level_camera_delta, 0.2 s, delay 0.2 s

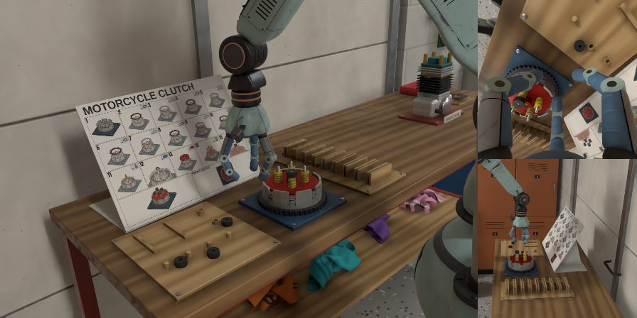R 3 373 869, 0 100 1, -73 0 68, 50, tips 0 -33 146, 29 16 147, -29 16 147. Base. Camera 1334, -2 37 93, 100 6 0

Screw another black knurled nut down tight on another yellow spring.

R452554478499459500499t500499500i500500500m500501500
